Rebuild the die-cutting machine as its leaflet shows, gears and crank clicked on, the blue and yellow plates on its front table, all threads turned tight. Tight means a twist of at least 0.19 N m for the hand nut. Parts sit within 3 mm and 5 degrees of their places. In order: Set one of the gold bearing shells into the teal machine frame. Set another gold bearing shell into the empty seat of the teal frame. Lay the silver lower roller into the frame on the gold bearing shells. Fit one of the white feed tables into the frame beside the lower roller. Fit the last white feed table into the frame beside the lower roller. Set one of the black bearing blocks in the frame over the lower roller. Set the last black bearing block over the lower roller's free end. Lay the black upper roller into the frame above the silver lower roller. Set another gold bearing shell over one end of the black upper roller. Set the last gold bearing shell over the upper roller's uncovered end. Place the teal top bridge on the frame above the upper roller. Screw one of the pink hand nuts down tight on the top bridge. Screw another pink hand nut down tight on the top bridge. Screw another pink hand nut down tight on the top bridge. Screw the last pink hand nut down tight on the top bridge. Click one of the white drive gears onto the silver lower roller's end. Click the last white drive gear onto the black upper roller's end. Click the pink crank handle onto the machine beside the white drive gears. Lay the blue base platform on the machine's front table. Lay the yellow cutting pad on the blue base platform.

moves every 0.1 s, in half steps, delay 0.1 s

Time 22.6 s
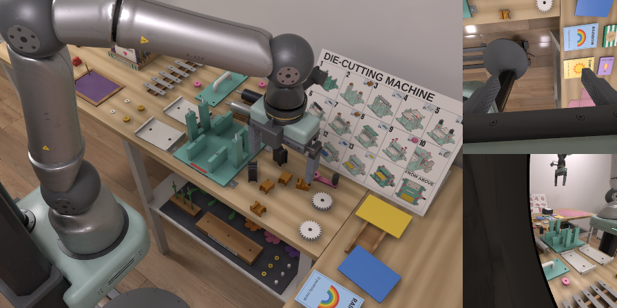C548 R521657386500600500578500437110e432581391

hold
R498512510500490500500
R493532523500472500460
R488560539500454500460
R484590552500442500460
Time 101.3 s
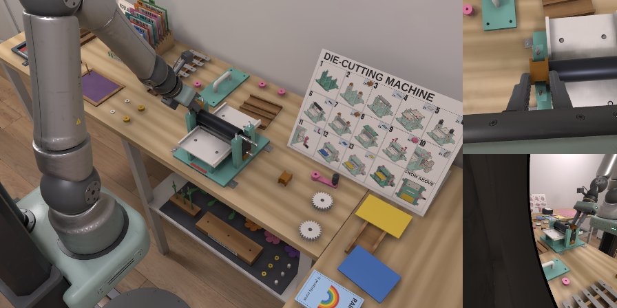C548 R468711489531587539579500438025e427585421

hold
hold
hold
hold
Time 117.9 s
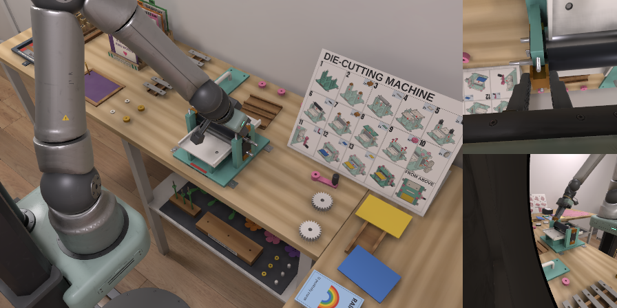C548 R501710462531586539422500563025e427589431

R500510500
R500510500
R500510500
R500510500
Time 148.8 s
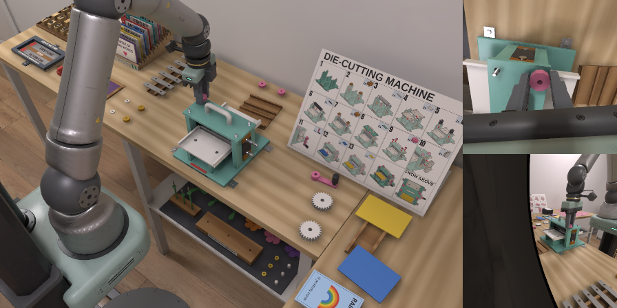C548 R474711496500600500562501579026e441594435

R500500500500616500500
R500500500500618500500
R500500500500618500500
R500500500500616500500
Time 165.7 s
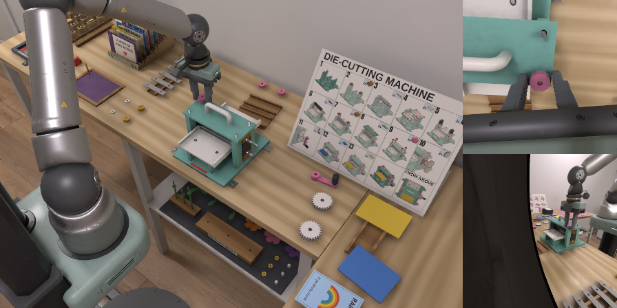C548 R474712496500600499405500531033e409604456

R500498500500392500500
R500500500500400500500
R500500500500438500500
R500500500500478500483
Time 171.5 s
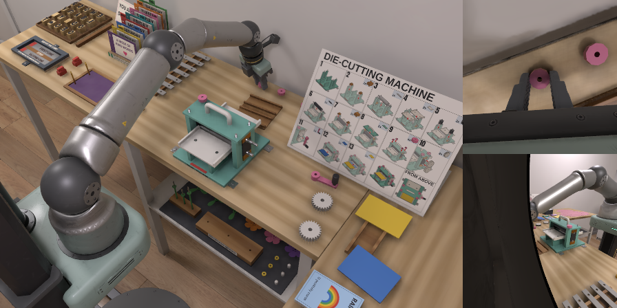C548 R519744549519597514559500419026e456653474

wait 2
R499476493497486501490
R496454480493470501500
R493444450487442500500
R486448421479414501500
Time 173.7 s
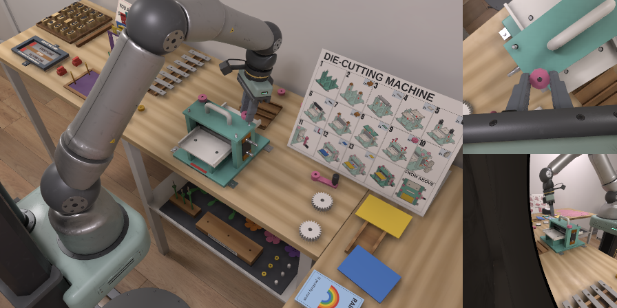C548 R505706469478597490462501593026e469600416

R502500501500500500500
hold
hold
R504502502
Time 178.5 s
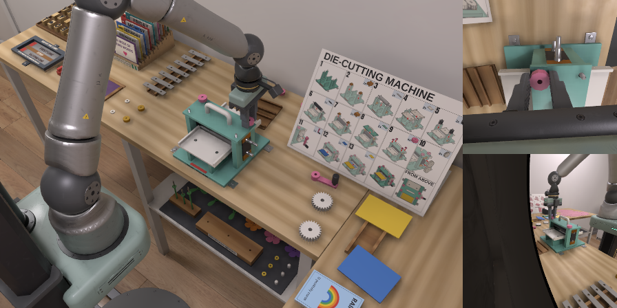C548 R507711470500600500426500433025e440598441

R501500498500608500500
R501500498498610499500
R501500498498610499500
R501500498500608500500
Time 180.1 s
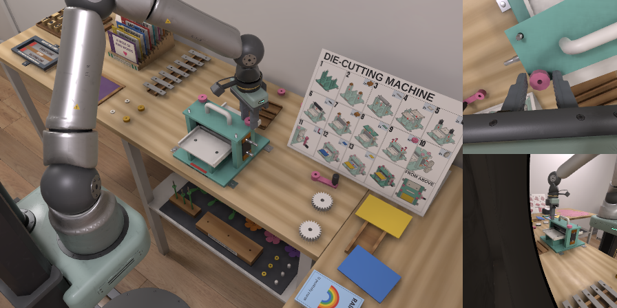C548 R507711470500600500430500571034e431605454

R498500499500384500500
R500500500500384500500
R500500500500384500500
R500500500500384500500
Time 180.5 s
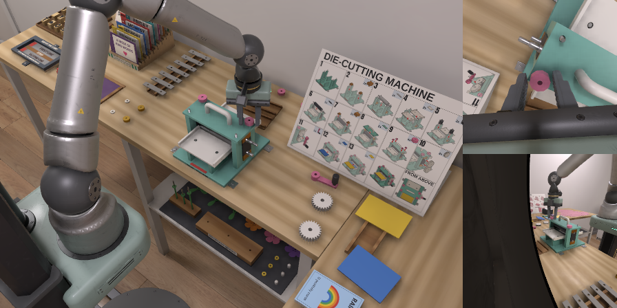C548 R507711469500600500401500490034e437600446

R500500500500384500500
R500500500500384500500
R500498500500384500500
R501500498500384500500
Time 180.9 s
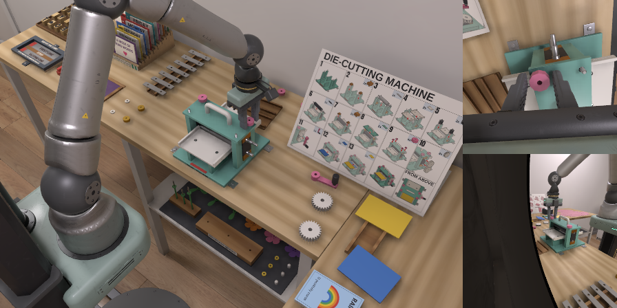C548 R507711469500600500446500416034e442597439

R501500498500384500500
R500500500500384500500
R500500500500386500500
R500500500500386500500
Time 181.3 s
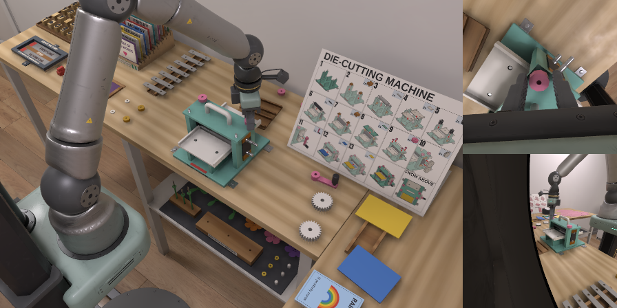C548 R507711469501600500531500405034e447595433

R500500500499384502500
R500500500499384502500
R502500501500384500500e515498483
R500500500500384500500
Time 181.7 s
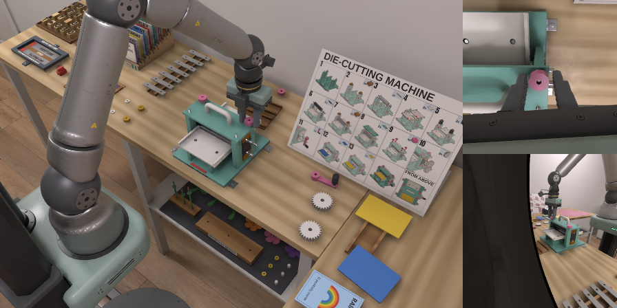C548 R507711469500600500594500465034e451594428

R499500502500384500500
R500500500500384500500
R500500500500384500500
R500502500500384500500
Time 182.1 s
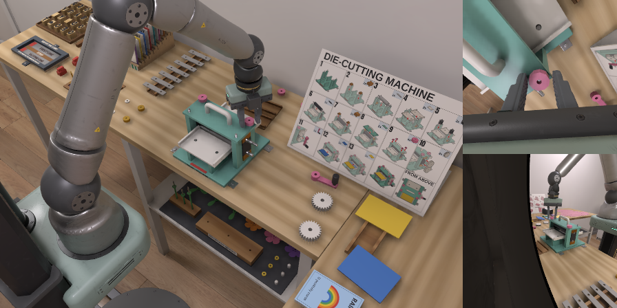C548 R507711470500600500586500551034e455594423

R500502500502406501488
R500500500500492500500
R500500500500578500500
R500500500500612500500
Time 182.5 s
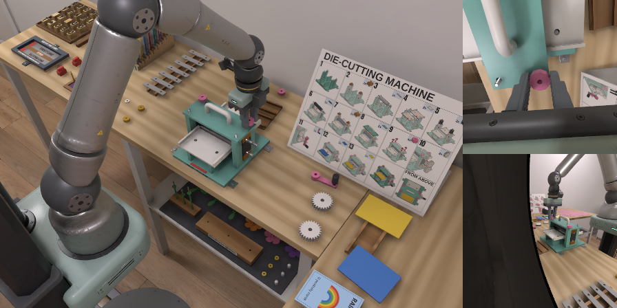C548 R507711469500600500580500560026e456594422

R500500500500618500494
R502500501500618500500
R502500501500616500500
R502500501500616500500
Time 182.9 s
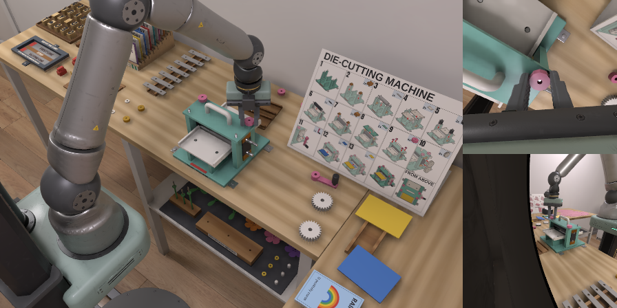C548 R507711469500600500597500475026e452594427

R502500501500616500500
R502500501500616500500
R502498501500616500500
R503498499500616500500e475506530
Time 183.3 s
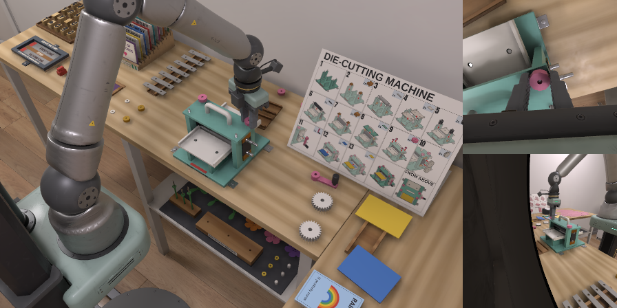C548 R506711469500600500542500409026e447595432

R503498499500618500500
R503498499498618499500
R503498499498616499500
R503498499500616500500
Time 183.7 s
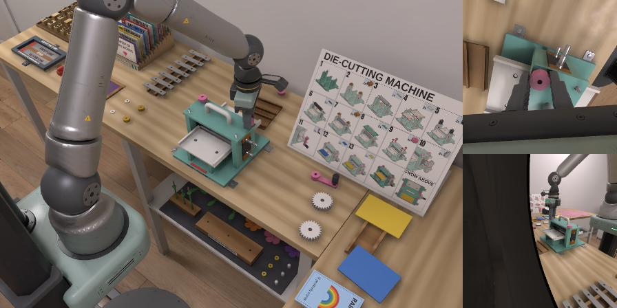C548 R506711470500600500455500411026e442597439

R504498497500616500500
R502498496498616499500
R502498496498618499500
R502498496498618499500
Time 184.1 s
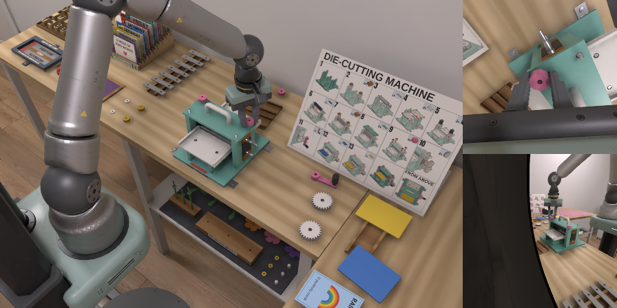C548 R507711470500600500402500480026e437600445

R502498496498616499500
R501498498500616500500
R501498498500616500500
R499498497499616502500e473530543
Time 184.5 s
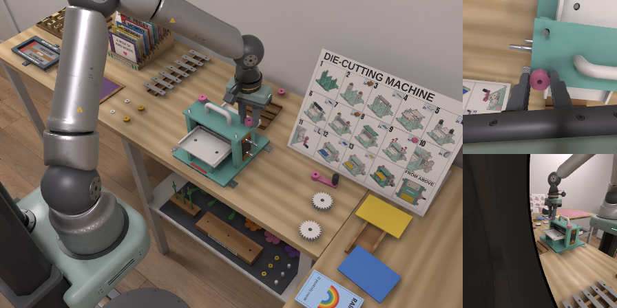C548 R507711470500600500423500564026e432604453

R499498497499606502500
R499498497498562499500
hold
R498498499499502502500
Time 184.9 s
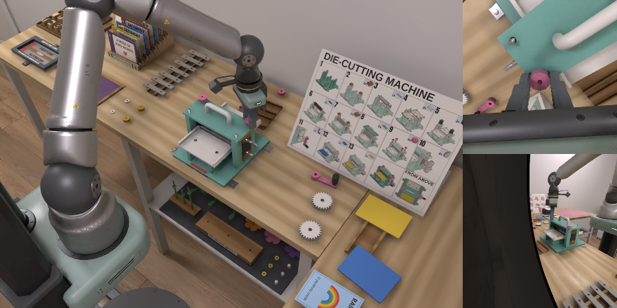C548 R507711470500600500463500593026e429608458

hold
hold
hold
R498498499500490500510
R498498499500450500507
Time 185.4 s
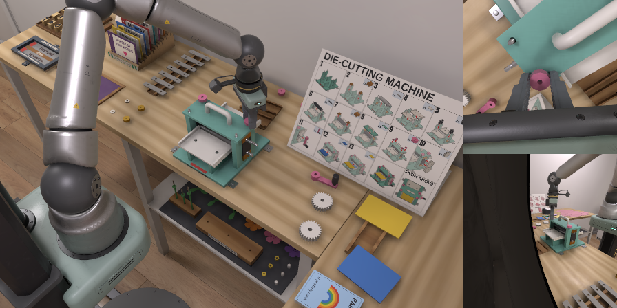C548 R507711470500600500463500593026e429608458

R498498499500406500500
R501500498500386500500
R501500498500384500500
R500500500500384500500
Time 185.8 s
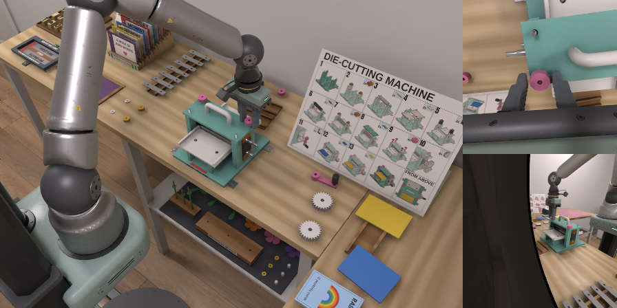C548 R507711469500600500411500546033e434602450

R500500500500384500500
R500500500500384500500
R500500500500384500500
R500500500500384500500
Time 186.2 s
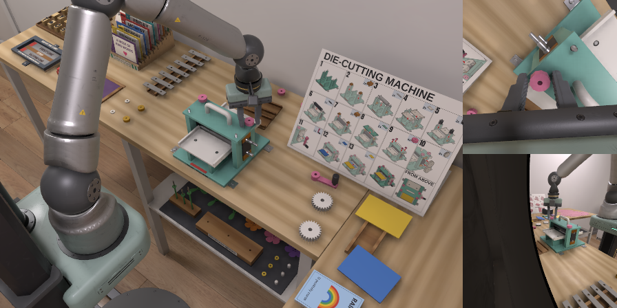C548 R507711469500600500409500460033e439598443

R500500500500384500500
R501500498500384500500
R500500500500386500500
R500500500500384500500
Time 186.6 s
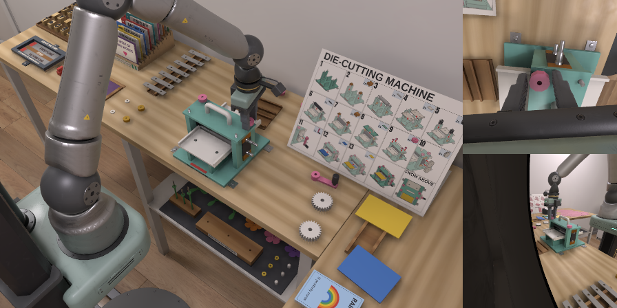C548 R507711469500600500474500403033e444596436

R500500500500384500500
R500500500500384500500
R500500500500384500500
R500500500499384502500
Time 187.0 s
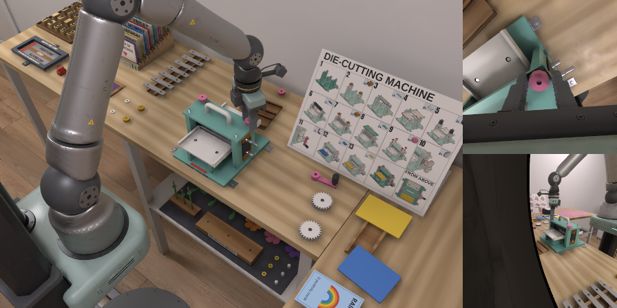C548 R507711469500600500559500420033e449595430

R502500501500384500500e515500483
R502500501500384500500
R497500501500384500500
R500500500500384500500
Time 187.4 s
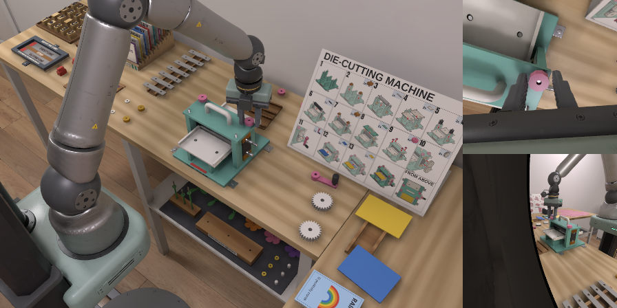C548 R507711470500600500600500496033e453595426

R500500500500384500500
R500500500500384500500
R500500500500400500488
R500500500500484500500
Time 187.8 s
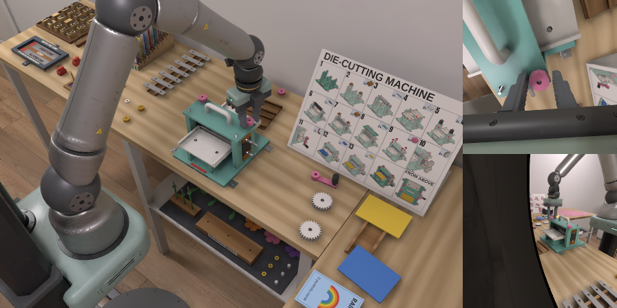C548 R507711470500600500567500575033e457595421

R500500500500572500500
R500500500500610500500
R500500500500618500500
R502500501500618500500
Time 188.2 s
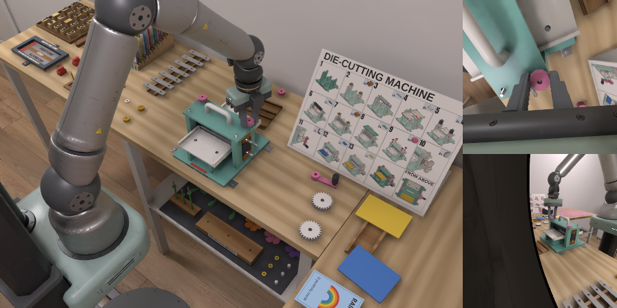C548 R507711469500600500594500533026e454594424

R502500501500616500500
R502500501500616500500
R502500501500616500500
R502500501500616500500
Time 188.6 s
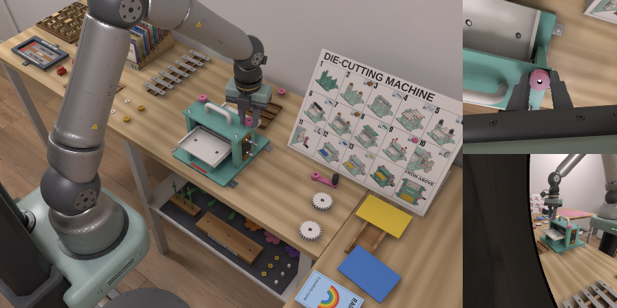C548 R507711469500600500585500447026e450595429

R503500499500616500500
R503500499498618499500e476506533
R503500499498618499500
R503500499500616500500
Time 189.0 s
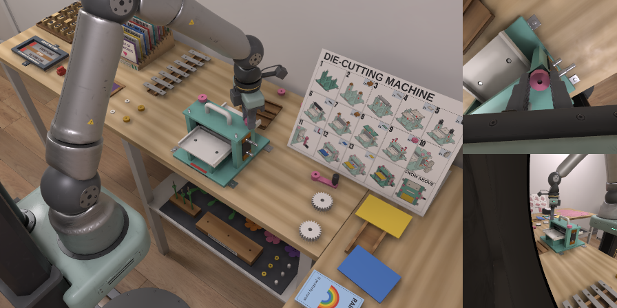C548 R507711470500600500511500401026e445596436

R503500499500616500500
R503500499498616499500
R501500498498616499500
R501500498498616499500
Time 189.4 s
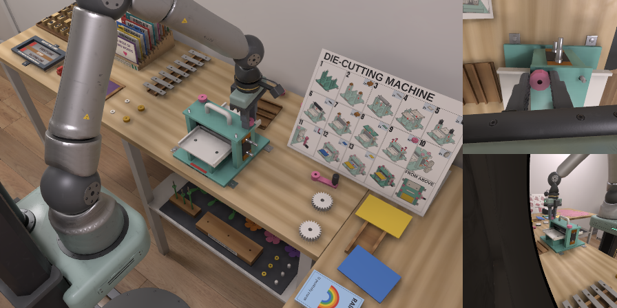C548 R507711470500600500429500429026e440598442

R501500498498616499500
R501500498500616500500
R501500498500618500500e472522540
R501500498498618499500
